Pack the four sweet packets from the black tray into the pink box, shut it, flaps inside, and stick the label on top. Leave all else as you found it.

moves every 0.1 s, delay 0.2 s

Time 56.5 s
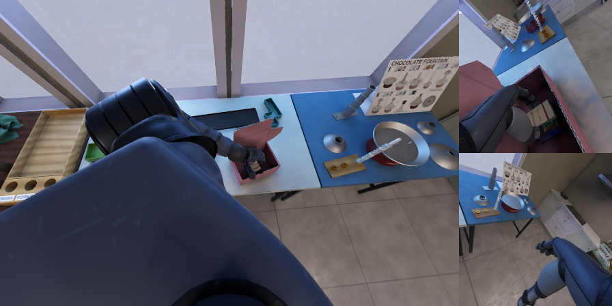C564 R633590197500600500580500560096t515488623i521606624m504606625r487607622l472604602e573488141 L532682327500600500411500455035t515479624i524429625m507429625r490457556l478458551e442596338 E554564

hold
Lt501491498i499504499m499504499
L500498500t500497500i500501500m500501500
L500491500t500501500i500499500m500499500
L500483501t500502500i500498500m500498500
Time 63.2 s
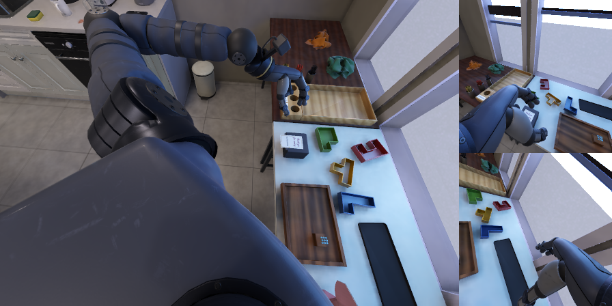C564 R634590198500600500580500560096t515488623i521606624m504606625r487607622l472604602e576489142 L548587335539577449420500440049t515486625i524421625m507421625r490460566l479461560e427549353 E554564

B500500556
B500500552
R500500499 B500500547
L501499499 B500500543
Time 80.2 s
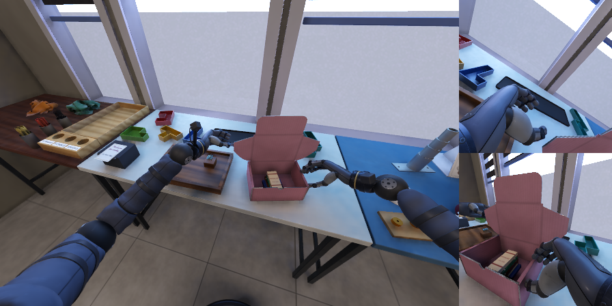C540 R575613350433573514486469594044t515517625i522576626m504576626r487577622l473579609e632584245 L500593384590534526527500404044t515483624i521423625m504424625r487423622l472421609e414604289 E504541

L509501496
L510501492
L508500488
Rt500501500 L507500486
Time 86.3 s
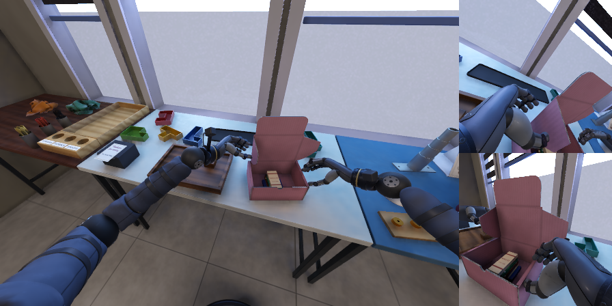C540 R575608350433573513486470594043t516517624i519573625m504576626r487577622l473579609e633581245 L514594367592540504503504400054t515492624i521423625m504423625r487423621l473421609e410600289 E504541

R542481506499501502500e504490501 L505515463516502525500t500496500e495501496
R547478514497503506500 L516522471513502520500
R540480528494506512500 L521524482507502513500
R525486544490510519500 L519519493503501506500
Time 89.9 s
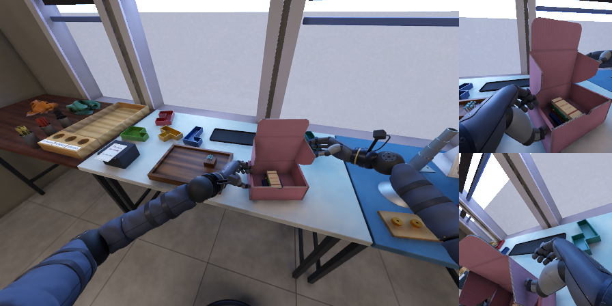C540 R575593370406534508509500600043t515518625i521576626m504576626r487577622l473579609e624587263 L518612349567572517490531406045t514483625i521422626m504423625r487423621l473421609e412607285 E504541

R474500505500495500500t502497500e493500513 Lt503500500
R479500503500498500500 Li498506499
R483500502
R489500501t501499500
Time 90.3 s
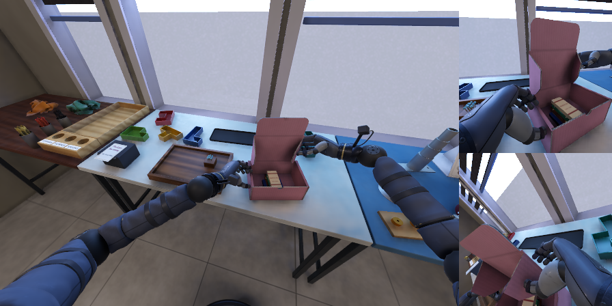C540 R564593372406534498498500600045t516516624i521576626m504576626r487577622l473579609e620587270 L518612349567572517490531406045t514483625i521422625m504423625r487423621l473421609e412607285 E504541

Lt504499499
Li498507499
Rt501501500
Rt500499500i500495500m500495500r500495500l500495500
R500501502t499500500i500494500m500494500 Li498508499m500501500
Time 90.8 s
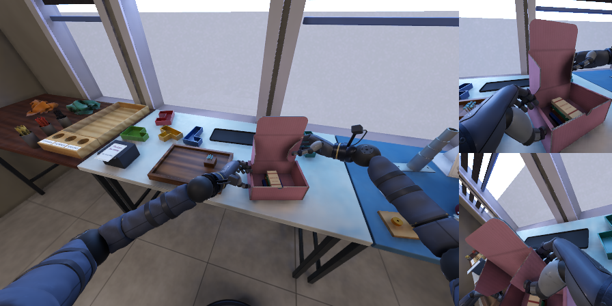C540 R561593372406534498498500600046t516515624i521576626m504576626r487577622l473579609e620588270 L518612349567572517490532406045t514483624i521422625m504423625r487423621l473421609e412607285 E504541

Ri500494500m500494500r500494500l500495500
R499500502i501494500m500494500r500494500l500495500
R499500502i501494500m500494500r500494500l500495500
R500501503i500494500m500494500r500494500l500495500 Lt504498501i498509499m500499500
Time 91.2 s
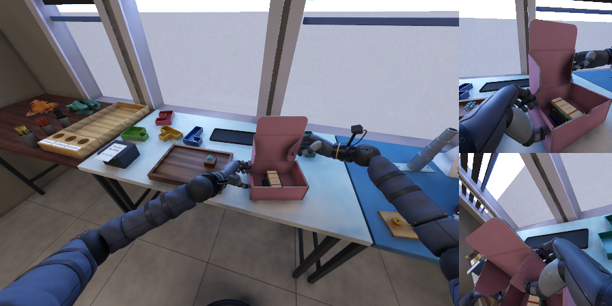C540 R561593372406534498498500600040t515515624i521570626m504570626r487572622l473573609e620588270 L518612349567572517490532406045t514483624i521422625m504424625r487423621l473421609e412607285 E504541

Ri500494499m500494499r500494500l500495500 Lt505498501
R500501502i500494499m500494499r500494500l500495500
R500501502i500494500m500495500r500494500l500495500 Li498509499
R500501503m500496500r500494500l500495500
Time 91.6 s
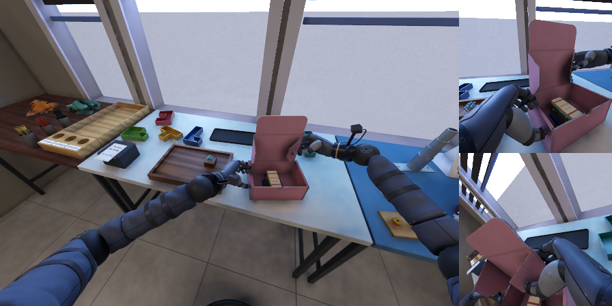C540 R561593373406534498498500600032t515515624i521562625m504562625r487564622l472567609e619588271 L518612349567572517490532406045t515483625i521423625m504423625r487423621l473421609e412607285 E504541

Rt500501500i500496500m500496500l500495500
R499501502t501512499i500498499m500499499r500496500l500494500 Li498509499
R499501502t501521497i499495497m500498498
R500501502t501526495i499493497m500497498r500496498 Li498510499
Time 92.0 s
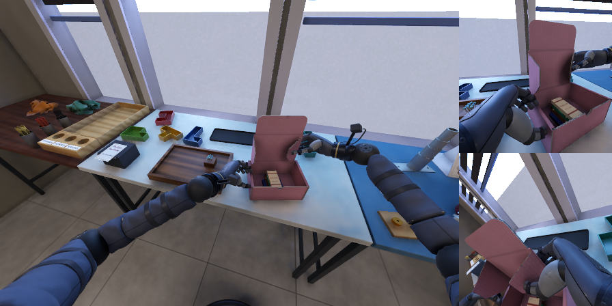C540 R562593373406534498498500600029t515514624i521558626m504558625r487558622l472560609e619588271 L518612349567572517490532406045t515483625i521423625m504423625r487423621l473421609e412607285 E504541

R500501502t501519496i499492497m500496498r501495498
Rt500514497i500488497m501492498r501494498l500496500
Ri500488496m500494499r501495498l500495500 Lt505498499
Rt499507498i500490497m500496500l500494500
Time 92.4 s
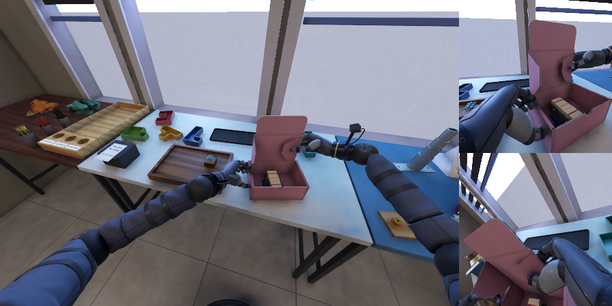C540 R561593374406534499498500600006t516533622i520553623m504555623r488554621l472557609e619588272 L518612349567572517490532406045t515483625i521423626m504423625r487423621l473421609e413607285 E504541

Rt499507498i499492498m500497500r500497499l501495500
Rt500508498m500496500l501499500 Lt504497500i498510498
Rt500511497i499492497m500496499l501498499
Rt500514496i499491496m500496498r500497499
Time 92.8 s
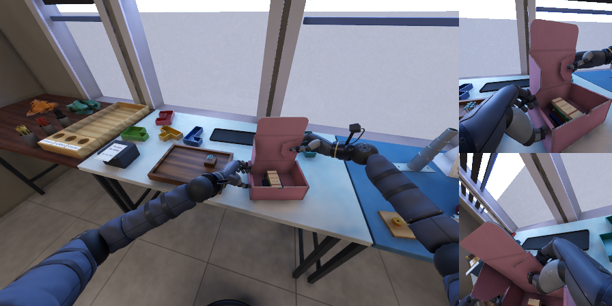C540 R561593374406534499498500600004t515531623i521550624m504551624r488552620l472551610e619588272 L518612349567572517490532406045t515483624i521423626m504423625r487423621l473421609e413607285 E504541

Rt500515495
Rt500516495i499490496m501494498l501499500
Rt500515496i499490497
Rt500511498i499493498m500496499
R500501499t500504499i500498499m500499499r500499500l500500499
R500501498t500500499i500502499m499501499r500501500l499501500
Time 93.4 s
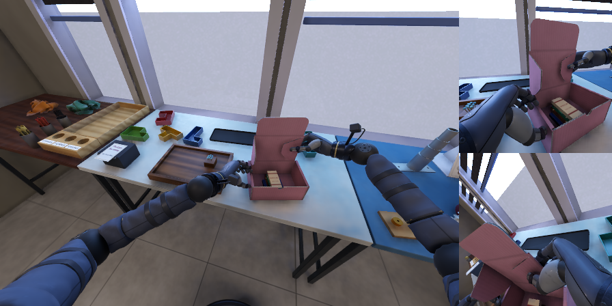C540 R561593374406534499498499600003t515530624i520548625m504549625r487551621l472551610e618588272 L518612349567572517490532406045t515483624i521423625m504423625r487423621l473421609e412607285 E504541

R500501497t500499499i500504500m500503499r500503500l500501500
R501501497t500498499i500505500m500504499r500504500l500502500
R501500497t500497500i500504500m500504500r500504500l499503500
R502500497t500489500i500518500m500519501r500514500l500520499 Li497510498
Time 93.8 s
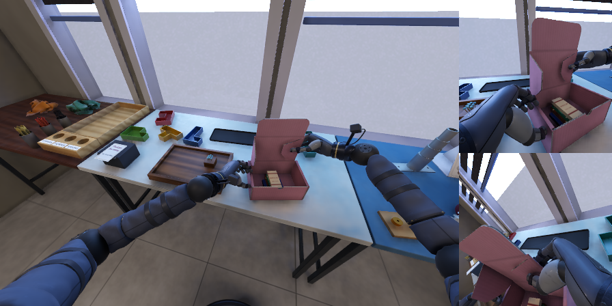C540 R561593373406534499498500600009t515528623i520551624m504552624r487553621l472553610e619588271 L518612349567572517490532406045t515483624i521423625m504423625r487423621l473421609e412607285 E504541

R508500497t501482501i500517501m500527501r500521500l502527498 Lt504496500
R517500498t501482500i500518500m501519500r501515500
R529501499t501486500i500510500m500507500r500511500l501510499
R537499499500500498500t500497500m500499500r500504500l500500501
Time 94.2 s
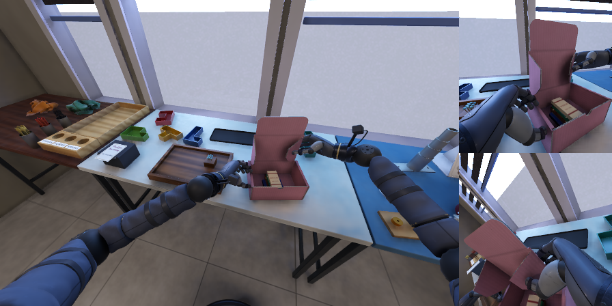C540 R563593371406534499498500600035t515518624i520566625m503570625r487567621l471571610e620588270 L518612349567572517490532406044t515483624i521424625m504423625r487423621l473421609e412607285 E504541

R537489501500500490500t500505501l499498501 Li499509499
R531477504501501481500t500509501 Li499508499
R517469506502501473500t500510500 Li499507499
R504466506502501469500
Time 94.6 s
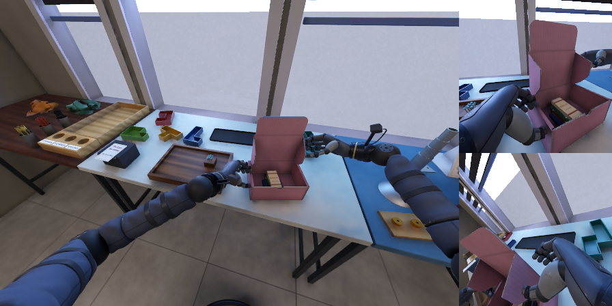C540 R579590371410544499499499600051t515509624i520575625m504576625r487577621l473580609e624581269 L518612349567572517490532406043t515482624i520426625m504423625r487423621l473421609e412607285 E504541

R492468506502502467500 Lt503498500
R482473506502502467500t500501500e498467518 Li499506499
R469481505502501469500e492472522 Li499506500
R458489503502501472500 Li499505500
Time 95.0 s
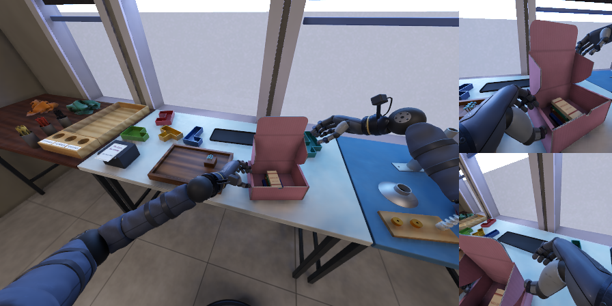C540 R580578374439579503500496600044t515517624i520575625m504576625r487577621l472579609e626566275 L518612349567572517490532406043t515482624i521426625m504423625r487423621l473421609e412607285 E504541

R453497502502501476500
R453501502501501480500 Li499504500
R455503501501501481500
R457503501501501483500 Lt502499500
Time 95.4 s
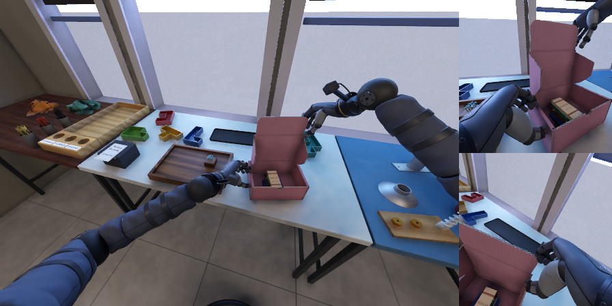C540 R563574374474596507499493600044t515517624i520575625m504576625r487577621l472579609e618559287 L518612349567572517490532406042t516482624i521426625m504423625r487423621l473421609e413607285 E504541

R466502501501500487500 Li499503500
R477502501500500490500
R489501501 Lt501500500i498502499
R497502501500500499500
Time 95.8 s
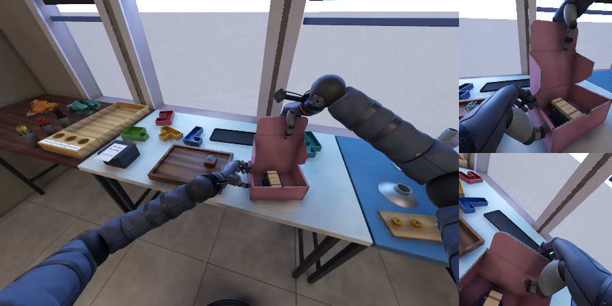C540 R548575374497600509498491600044t515517624i520575625m504576625r487577621l472579609e607556297 L518612349567572517490532406042t516482624i521426625m504423625r487423621l473421609e413607284 E504541

R501501501
L501507501498500501500i499502500
L501507501t501501500i499501500
Lt501501501i499501501
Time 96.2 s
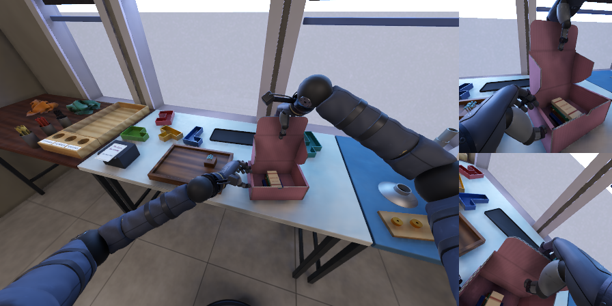C540 R546575374500600509499491600044t515517624i520575625m504576625r487577621l472579609e606555298 L518612349567572517490532406042t515481624i521425625m504423625r487423621l473421609e412607285 E504541

R501501501
Lt501501501
R501502502 Lt501501500i499500500
hold
R501502502 Li499499500
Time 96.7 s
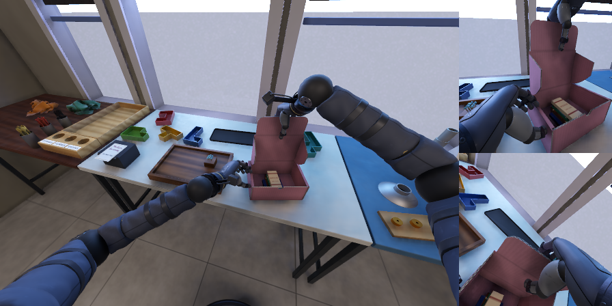C540 R546575374500600509498491600044t515517624i520575625m504576625r487577621l472579609e606556298 L518612349567572517490532406043t516482625i521425625m504423625r487423621l473421609e412607285 E504541

Lt500501499
hold
R501503502502500500500 Li499499500
R501506503506500500500 Li499498500
R501508504510500500500e508507493 Li499498501
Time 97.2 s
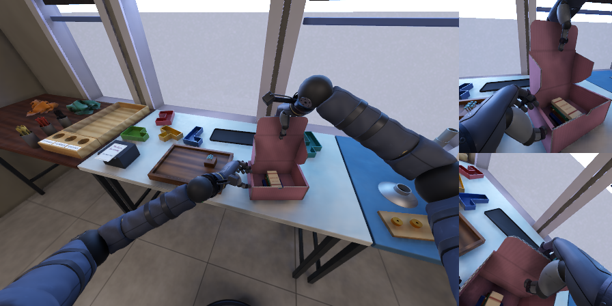C540 R546575375500599510498490599044t515517624i520575625m504576625r487577621l472579609e606556297 L518612349567572517490532406044t516483624i521425625m504423625r487423621l473421609e413607285 E504541

R500508505514500500500e511510490
R500507503517500500500e511512489
R500504501518500500500e513512487 Lt500499500
R501501500518500500500e512513487 Li499499500
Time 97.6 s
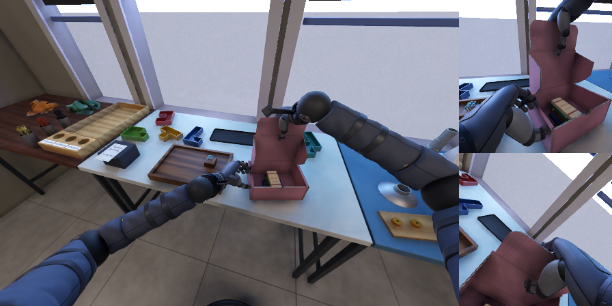C540 R546578377500595530498470595044t515517624i520575625m504576625r487577621l472579609e611560294 L518612349567572517490532406045t515483624i521424626m504423625r487423621l473421609e413607284 E504541

R501500498518500501500
R501501497518500501500
R501502497519500500500t500502500
R501503496519500500500t500503500
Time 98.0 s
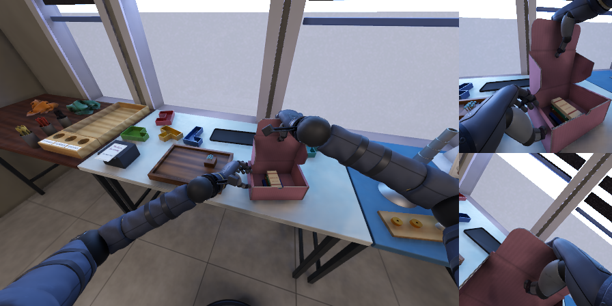C540 R546577376499584554498446584046t515515624i520575625m504576625r487577621l472579609e615566288 L518612349567572517490532406044t515483624i521423626m504423625r487423621l473421609e413607285 E504541

R501506494518500500500t500504500
R501508494517501500500
R501509496514501500500t500504500
R501508499509500501500t500503500 Li499500500
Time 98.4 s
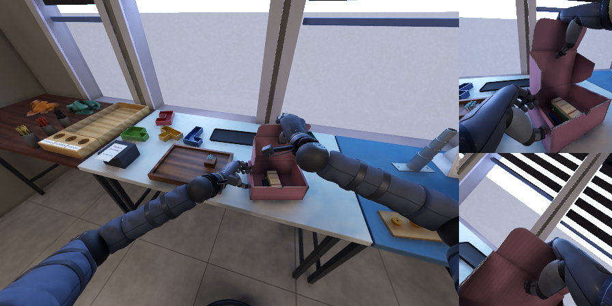C540 R546577374499567575498425566044t515517624i520575625m504576625r487577621l472579609e618575283 L518612349567572517490532406044t515483624i521423626m504423625r487423621l473421609e413607285 E504541

R501507502e501503497
R501506503
Li499501500
Rt501499500
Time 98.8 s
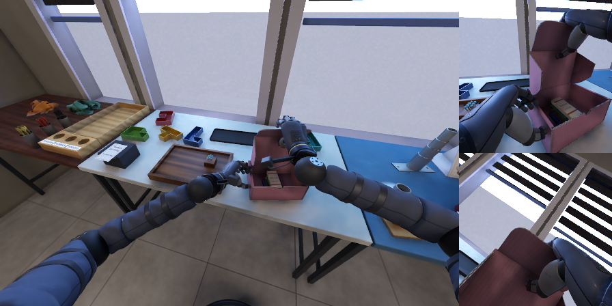C540 R546577372498560580499420560041t515520624i520575625m504576625r487577621l472579609e618577281 L518613349567572517490531406044t515483624i521423625m504423625r487423621l473421609e413607285 E504541

R501508502t501490500i501509500m500508500r500508500l500508500 Lt499500501
R501512499501500500500t501479500i501517500m500517500r500516500l501513499
R501516497503500500500t500471499i500524501m500522501r500518500l500517496
R501519497504500500500t500475497i500521498m500526498r500522499l500516493
R501521498505501500500t500479493i500523491m500526493r500524494l500521487 Lt500500499
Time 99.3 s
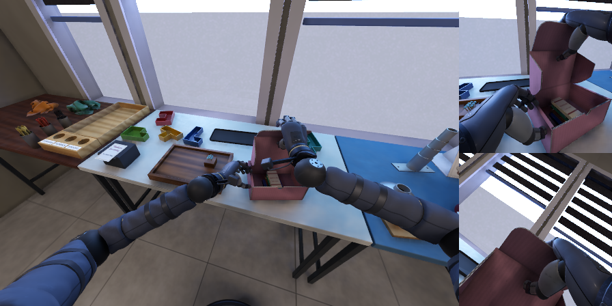C540 R546579371498559581499419559068t515505625i521588625m504588625r487588622l472590609e619579279 L518612349567572517490532406044t515483625i521423625m504423625r487423621l473421609e413607285 E504541

R501522500507501500500t502479490i500521488m500521490r500523491l499522485 Li499501500
R501523503510500500500t500483490i500517489
R501522506511500500500t498490494i500510493m500508494r500510494
R501520508511500500500t498497497r500506496l499505495e492516497 Li499502500
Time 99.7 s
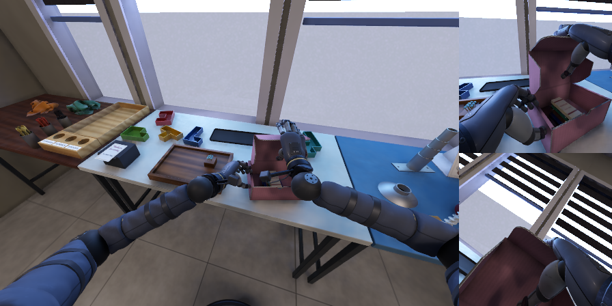C540 R546585370498551586499414551096t517475617i521617617m504618618r487617615l472613596e618585276 L518612349567572517490531406044t515482624i521423625m504423625r487423621l473421609e413607285 E504541

R501517510510501500500e491513500
R501515512509501500500e490511502
R501512512508500500500
R501509509505500500500
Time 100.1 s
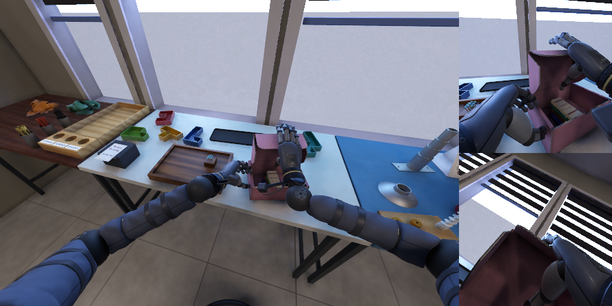C540 R546592372499537593499407537096t515470612i521623613m504624614r487625610l471620590e614591275 L518612349567572517490531406044t515483624i521424625m504423625r487423621l473421609e413607285 E504541

hold
R501502503
R501501503500500501500
hold
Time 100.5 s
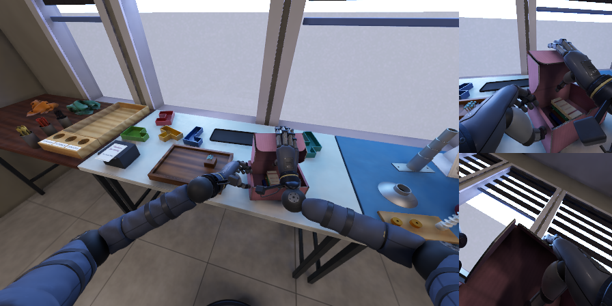C540 R546594375499531595499405531096t515470612i521624613m504624614r487625610l471620589e613593275 L518613349567572517490532406044t515483624i521424625m504423625r487423621l473421609e413607285 E504541

hold
R501500498496500500500t500503502i500496503m500497503r500497503l501496504
R501498494490500500500t500509506i500488508m500489508r500488508l501489510
R501494488483500500500t500512507i500488508m500488508r500488509l501488510 Li499501501
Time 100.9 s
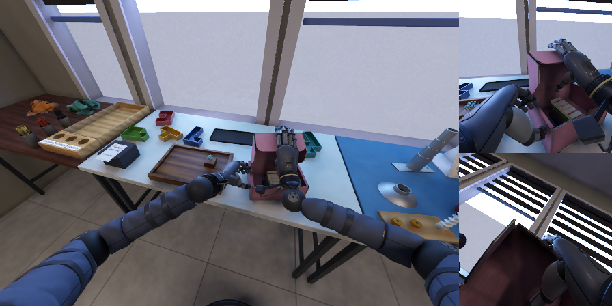C540 R546594375499532595499405532096t515470612i521623613m504624614r487625610l471620589e613593275 L518613349567572517490532406044t515483624i521424625m504423625r487423621l473421609e413607285 E504541

R501492484477500501500i500488508m500487508r500487508l500489508
R501490481473500501500i500491505m500488505r500488505l500490506e515471505
R501490481470500500500t501503502i500501499m500488503r500487503l500490506e512466510
R501490482469499500500t501504503m500489501r500489501l500494504e507466512
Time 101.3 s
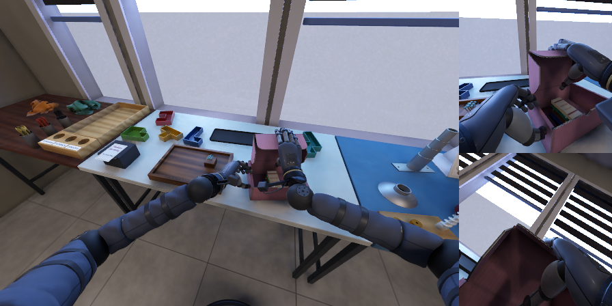C540 R546592368499556583500417556096t515481619i521613621m504610623r487610620l472606601e619584275 L518613349567572517490532406044t515483624i521424626m504423625r487423621l473421609e413607285 E504541

R500487484469499500500t500506503m500487500r500492500l500504498
R500478487469500500500t500512503m500488500r500502500l500506496
R500466491471500501500t500513502m500499500 Li499501499
R499458495473500501500t500511501m500503500
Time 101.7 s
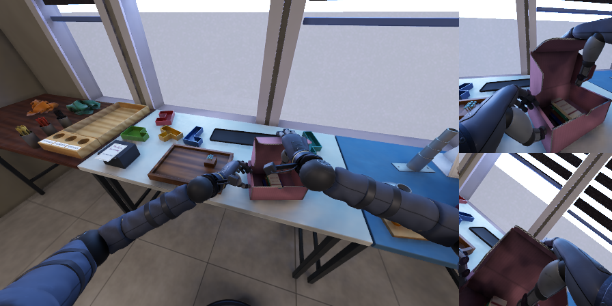C540 R547586359500587550499450587096t515487623i521614620m504595625r487598622l472602603e620569282 L518612349567572517490532406044t515483624i521424626m504423625r487423621l473421609e412607285 E504541

R499456500475500500500t500507501i500499501m500499500r501500500l499500500
R499465513479499500500t500509502i500493503m500494500r500499500l499498501 Li499500500
R499476525484499500500t501522501i499486505m500489500r500497501l500498501e476475523
R500488527490500500500t500502499i500493504m500496500r500493500l500494503e480483517 Le501499501
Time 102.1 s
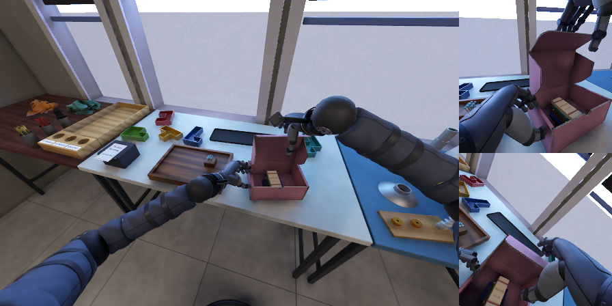C540 R546569357500599514499486599088t515500625i521613620m504593625r488603622l472603603e612555293 L518612349567572517490532406044t515483624i521424625m504423625r487423621l473421609e413607285 E504541

R500495521495500500500i500493503r500489500l500495503
R500500512t499492499i500490501r500490499l500495502
Ri500489501r500496500l500496502
Ri500492499r500497500l500497501
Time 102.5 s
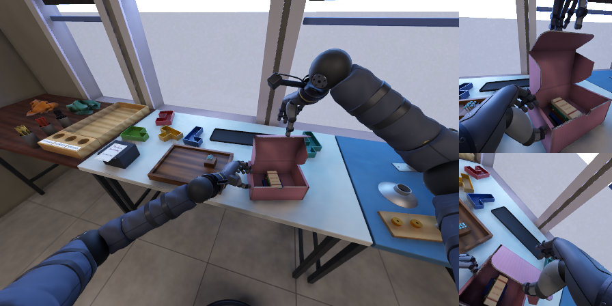C540 R546564365500600500498500600073t515506625i521601626m504587625r488593622l473595607e605550298 L518613349567572517490531406044t515483624i521423625m504423625r487423621l473421609e413607284 E504541

R501501501t500504500i500501500m500499500
R501502502t501518499i500497501m500496499 Li498501501
R501506507t500499500i500499500m500501500
R501511510t500507500i500493500m500499500
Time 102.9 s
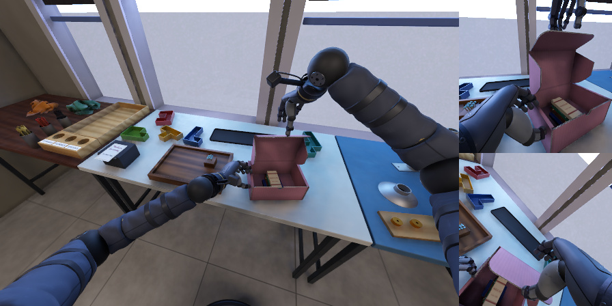C540 R546564366500600500498500600068t515507625i521593626m504587625r488589622l474588609e605551298 L518613349567572517490531406044t515483624i521423625m504423625r487423621l473421609e413607285 E504541

R501516508t499490500i500497499m500503500
R500518502 Li499501500
R501518494t500492499
R501518488t500495499
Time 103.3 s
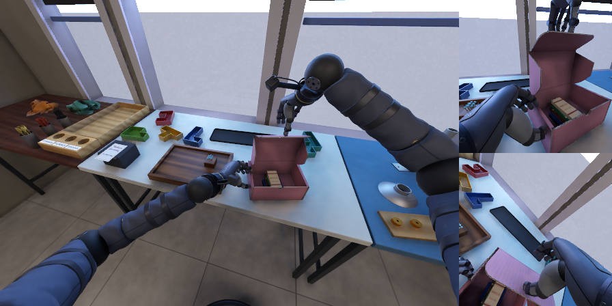C540 R546569368500600500498500600062t515510625i521587626m504587625r488589622l474588610e605554298 L518612349567572517490532406044t515483624i521424626m504423625r487423621l473421609e413607284 E504541

R501517485
R500517486t500497500
R500518488
R500520489
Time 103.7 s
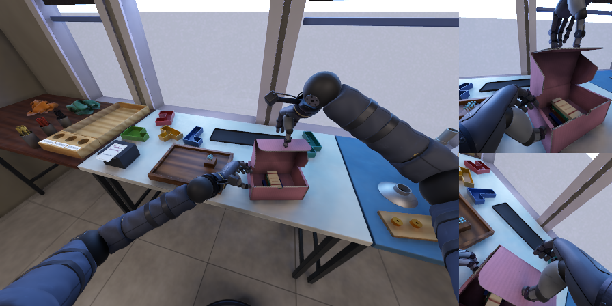C540 R546576363500600501498499600068t515505624i521588625m504589625r488589622l474588610e609558295 L518612349567572517490532406044t515483624i521424626m504423625r487423621l473421609e413607285 E504541

R501521490t500500501
R501522491
R501522492t500501500e506507493
R501523493e506506493
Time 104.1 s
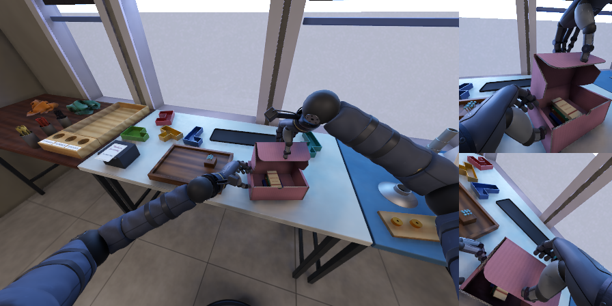C540 R546584358500600501498499600070t515503624i521588625m504589625r488589622l474588610e612562292 L518612349567572517490532406044t515483624i521424626m504423625r487423621l473421609e413607285 E504541

R500523495t500501500
R501523497
R501521498501500500500
R501519499502500500500t501502500
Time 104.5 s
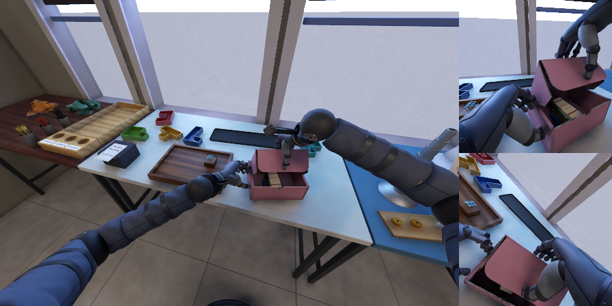C540 R546593355500600500498500600069t515504624i521588625m504589625r488589622l474588609e614566289 L518612349567572517490532406044t515483624i521424626m504423625r487423621l473421609e413607285 E504541

R500512500t500504500i500499500m500499500r500494500l499497500 Li499501499
Rt500510500i500497500m500498500l499497500
Rl499498499
Rr500499500
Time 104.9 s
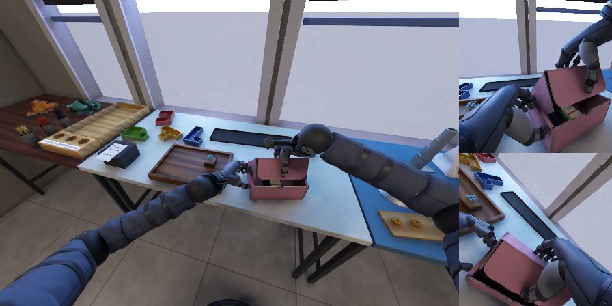C540 R546598354500600503498497600071t515502624i521588625m504588625r488586622l474585610e615568288 L518612349567572517490532406044t515483624i521423625m504423625r487423621l473421609e412607285 E504541

Rt500507500i500497500
Rt500505500i500498500
R501504501499500500500t500503501m500500501 Li499502501
R501507499502500500500t500502501i500499501
